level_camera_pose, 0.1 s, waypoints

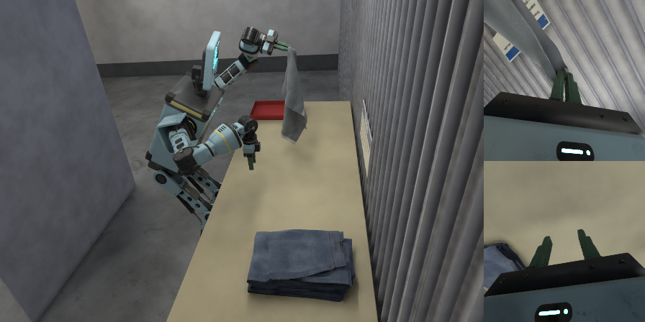R -45 920 1396, 1 100 -1, 19 1 98, 50. L 183 515 1813, 91 32 -25, 41 -70 58, 6. Base. Camera 1127, -6 54 84, 99 10 0
R489730599501600499519501598050 L546629703591532475541430558006 B500500500

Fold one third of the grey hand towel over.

R489730599502600499519501598050 L545629702592531475540438568007
